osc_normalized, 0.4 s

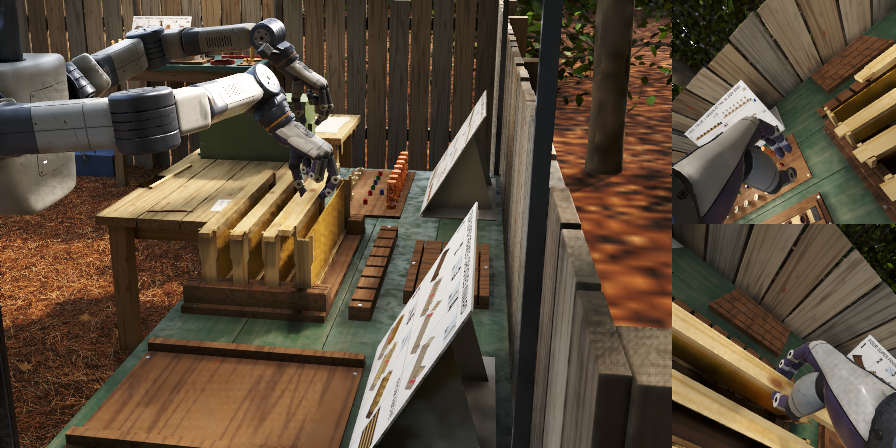R 625 9 186, 0 0 -100, 99 -10 0, 22, tips 15 29 124, 24 65 125, 7 65 125, -10 43 56, -22 42 51. L 574 454 244, 0 1 -100, -99 10 0, 21, tips 15 -29 125, 24 -65 125, 7 -65 125, -10 -40 65, -21 -39 60. Base. Camera 779 -1493 603, -7 95 -30, 100 7 0

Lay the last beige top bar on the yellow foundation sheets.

[0.080, 0.495, -0.031, -0.032, 0.002, -0.002, 0.86, 0.000, 0.000, 0.000, 0.000, 0.000, 0.000, 0.000, 0.000, 0.000, 0.000, 0.000, 0.000, 0.000, 0.000, 0.000, 0.000, 0.000, 0.000, 0.000, 0.000, 0.000, 0.56, 0.000, 0.000, 0.000, 0.000, 0.000, 0.000, 0.000, 0.000, 0.000, 0.000, 0.000, 0.000, 0.000, 0.000, 0.000, 0.000, 0.000, 0.000]
